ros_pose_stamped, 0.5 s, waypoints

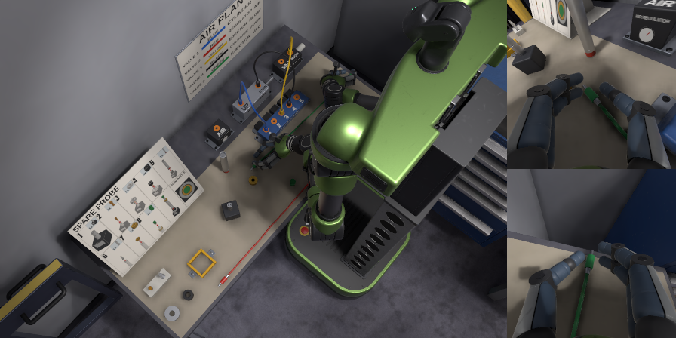R 362 -326 45, -2 -87 -50, -93 -16 33, 19, tips 0 -19 145, 12 18 147, -12 18 147. L 392 172 42, 46 73 -50, 68 -66 -33, 23, tips 0 20 145, 12 -20 147, -12 -20 146. Base. Camera -107 697 1862, 25 -25 -94, -75 -66 -2
right_pose: {position: {x: 0.3621, y: -0.3264, z: 0.0449}, orientation: {x: 0.711, y: -0.494, z: 0.274, w: 0.419}}
right_gripper: {position: 0.0193}
right_thumb: {thumb_x: 0.0000, thumb_y: -0.0188, thumb_z: 0.1453}
right_index: {index_x: 0.0115, index_y: 0.0175, index_z: 0.1468}
right_middle: {middle_x: -0.0115, middle_y: 0.0177, middle_z: 0.1469}
left_pose: {position: {x: 0.3922, y: 0.1720, z: 0.0418}, orientation: {x: -0.825, y: -0.264, z: -0.384, w: 0.320}}
left_gripper: {position: 0.0231}
left_thumb: {thumb_x: 0.0000, thumb_y: 0.0203, thumb_z: 0.1449}
left_index: {index_x: 0.0115, index_y: -0.0202, index_z: 0.1469}
left_middle: {middle_x: -0.0115, middle_y: -0.0196, middle_z: 0.1462}
base: {forward: 0.0000, left: 0.0000, turn_left: 0.000}

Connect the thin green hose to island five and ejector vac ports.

right_pose: {position: {x: 0.3601, y: -0.3273, z: 0.0183}, orientation: {x: 0.711, y: -0.494, z: 0.274, w: 0.419}}
right_thumb: {thumb_x: 0.0000, thumb_y: -0.0192, thumb_z: 0.1461}
right_index: {index_x: 0.0115, index_y: 0.0174, index_z: 0.1468}
right_middle: {middle_x: -0.0115, middle_y: 0.0178, middle_z: 0.1465}
left_pose: {position: {x: 0.3891, y: 0.1733, z: 0.0191}, orientation: {x: -0.814, y: -0.296, z: -0.371, w: 0.336}}
left_gripper: {position: 0.0247}
left_thumb: {thumb_x: 0.0000, thumb_y: 0.0213, thumb_z: 0.1450}
left_index: {index_x: 0.0115, index_y: -0.0205, index_z: 0.1473}
left_middle: {middle_x: -0.0115, middle_y: -0.0206, middle_z: 0.1463}
base: {forward: 0.0001, left: 0.0000, turn_left: 0.000}
